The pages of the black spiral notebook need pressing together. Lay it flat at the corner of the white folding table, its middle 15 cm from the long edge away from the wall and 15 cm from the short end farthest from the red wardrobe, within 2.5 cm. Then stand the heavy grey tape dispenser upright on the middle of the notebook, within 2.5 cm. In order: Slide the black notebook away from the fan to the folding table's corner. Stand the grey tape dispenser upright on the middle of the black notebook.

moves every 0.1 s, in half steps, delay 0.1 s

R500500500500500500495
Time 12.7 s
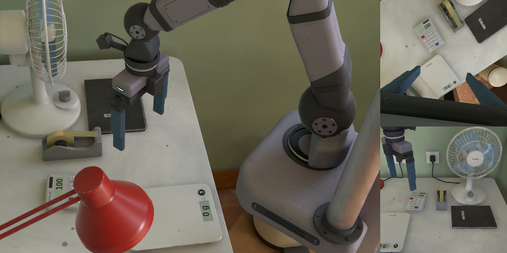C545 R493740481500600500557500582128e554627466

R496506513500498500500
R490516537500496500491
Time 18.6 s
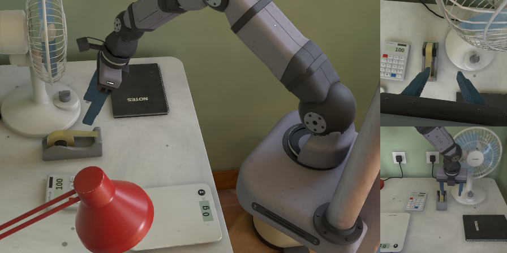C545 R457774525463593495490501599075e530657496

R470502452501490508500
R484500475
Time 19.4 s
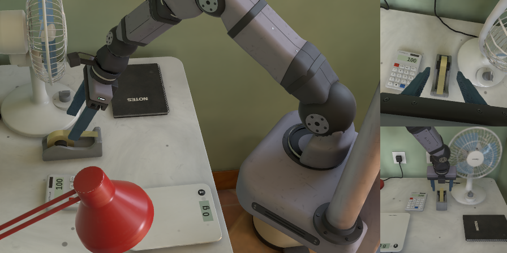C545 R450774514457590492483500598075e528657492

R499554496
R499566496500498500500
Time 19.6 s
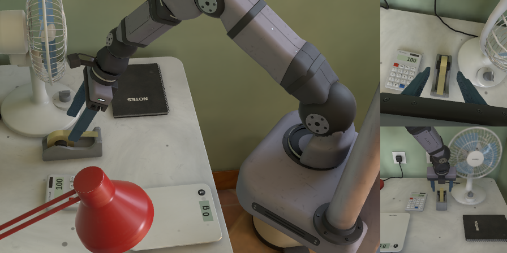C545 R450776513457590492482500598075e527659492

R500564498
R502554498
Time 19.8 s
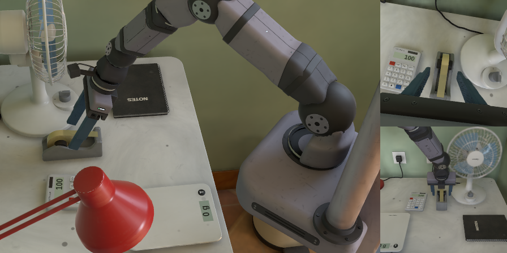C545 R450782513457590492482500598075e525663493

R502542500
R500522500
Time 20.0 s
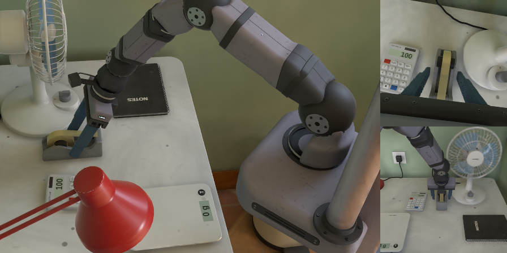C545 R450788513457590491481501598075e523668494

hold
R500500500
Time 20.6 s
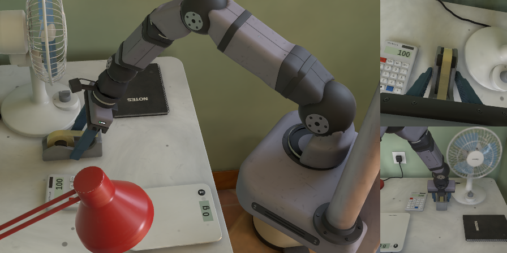C545 R450792513457590492481500598058e522670495

R500500500500500500490
R500496500500500500490
R500474500500500500490
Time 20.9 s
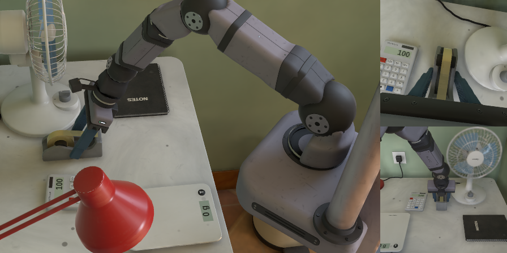C545 R450792513457590492481500598058e522670495

R502446502
R508424512
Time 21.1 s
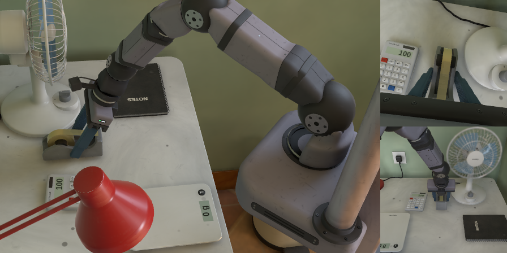C545 R450790513457590491481501598058e523669495

R525422523500504502500
R545446544500510502500
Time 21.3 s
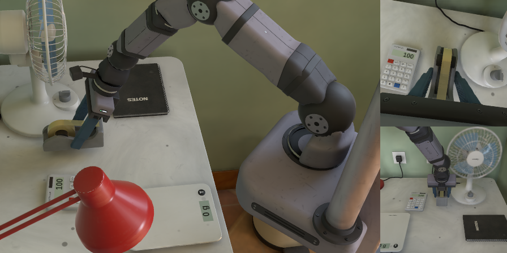C545 R452782514457590492482500598058e525663494

R564474562500516500500
R575492570500518500500
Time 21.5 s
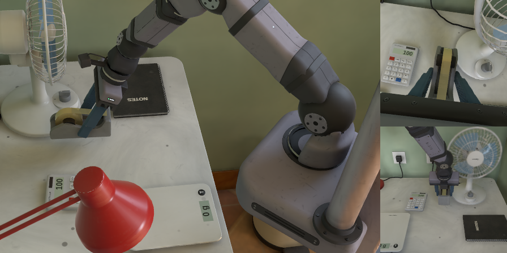C545 R458777519457590494486500599058e529658495

R576494574500520500500
R574496578500520500500
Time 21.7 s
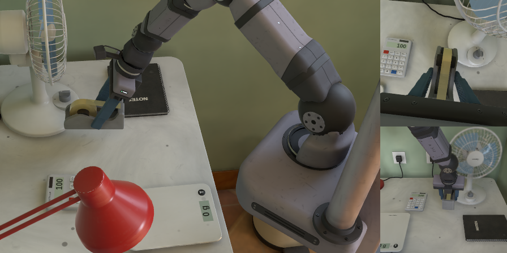C545 R466777527456590497493500600058e533655498

R567496581500518500500
R558496587502518500500
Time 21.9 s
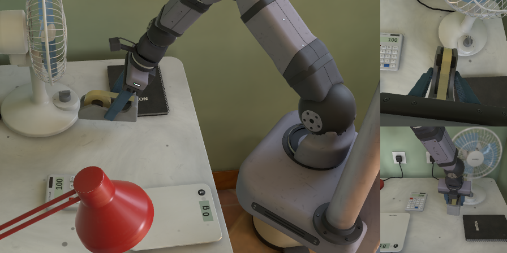C545 R474777536456590500501501600058e538654502

R549498594502518500500
R540502596500518500500
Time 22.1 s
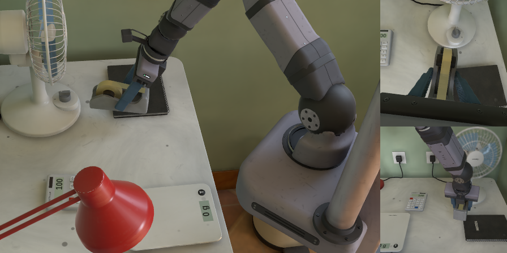C545 R479777545456590503507500600058e541654505

R534508595500518500500
R527514590502516500500
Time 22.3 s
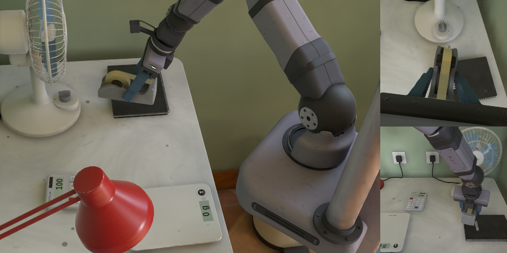C545 R484778556457590505514501599058e544657510

R525520579502516500500
R519524564502514502500
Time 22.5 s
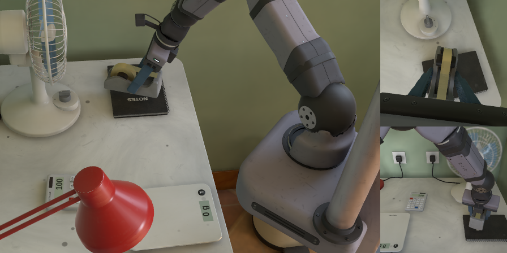C545 R486780565458590508519500598058e546661514

R514522547502510502500
R508512526
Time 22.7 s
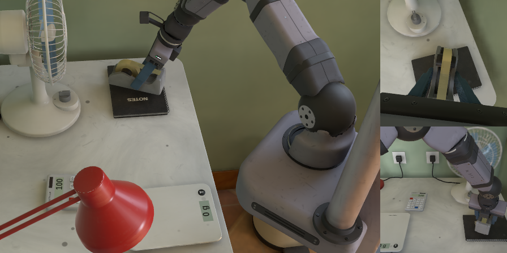C545 R488783571457590510524500597058e547665517

hold
hold
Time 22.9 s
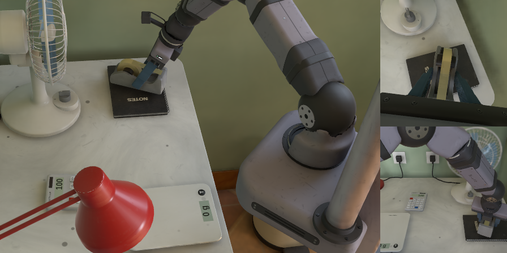C545 R489784574458590511525500597058e547668519

hold
hold
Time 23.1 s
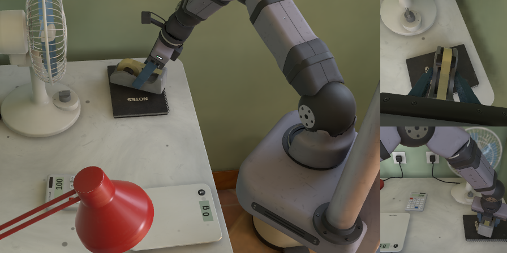C545 R489784573458590511525500597058e547668519

hold
R500494500
hold
R500494500
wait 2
R500506498
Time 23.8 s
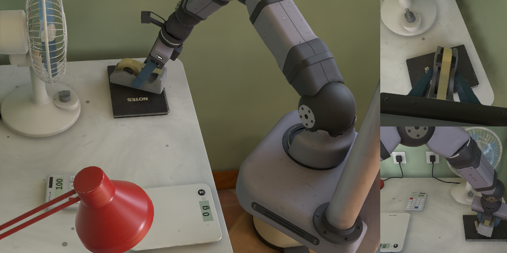C545 R489784573458590511525500597058e547668518

R500516498
R500522498
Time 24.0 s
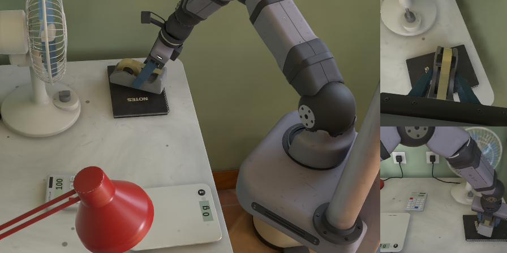C545 R489785573458590511525500597058e547668519

R500520500
R500510500
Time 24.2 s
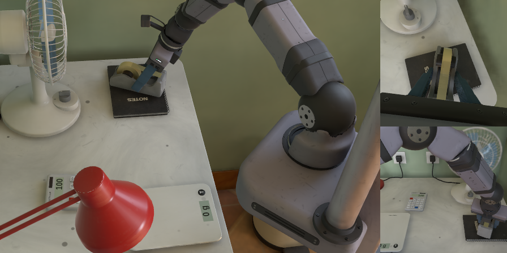C545 R489788573458590511525500597058e547670519

hold
hold
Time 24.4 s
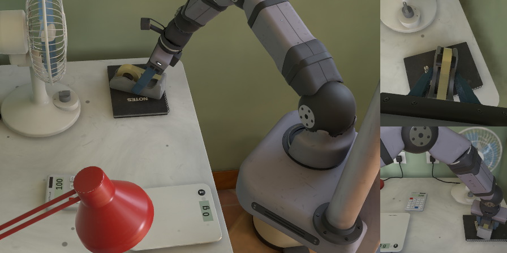C545 R489789573458590511525500597058e547672520

R500502500500500500522
hold
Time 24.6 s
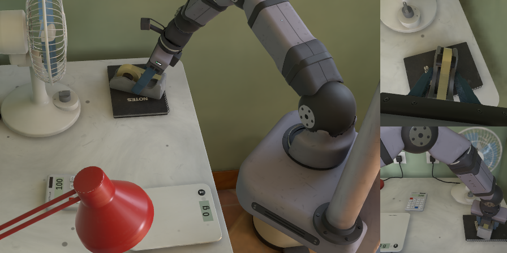C545 R489789573458590511525500597058e547672520

hold
hold
